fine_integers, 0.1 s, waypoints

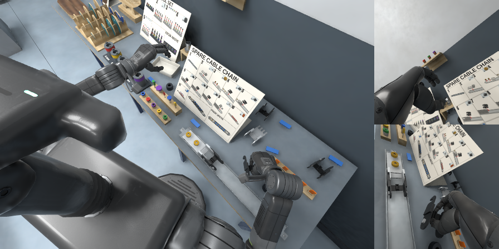R 313 -292 109, -4 -2 -100, 90 43 -5, 8, tips 16 32 124, 16 64 125, 7 45 62, -10 42 56, -22 42 51. L 469 200 330, 68 -19 -71, -68 18 -71, 41, tips 15 -19 124, 24 -75 125, 6 -74 125, -10 -40 66, -22 -39 59. Base. Camera 48 -163 817, 39 25 -88, 49 -87 -3
31328,-29245,10926,-16558,-26408,690,806,1565,3156,12384,1622,6408,12519,667,4514,6249,-1040,4239,5571,-2199,4182,5065,46911,19955,33004,-15407,20210,-8432,4078,1526,-1886,12410,2363,-7483,12491,629,-7445,12519,-1018,-3988,6604,-2169,-3896,5943,0,0,0

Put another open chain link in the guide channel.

28862,-22580,9243,-10063,-29751,233,0,2065,5856,11284,2033,3633,11363,670,4432,6306,-1062,4263,5544,-2145,4138,5149,46971,19965,32982,-15411,20213,-8431,4102,1542,-1840,12404,2440,-7509,12582,610,-7524,12515,-1033,-3985,6519,-2160,-3905,5957,50,1,3
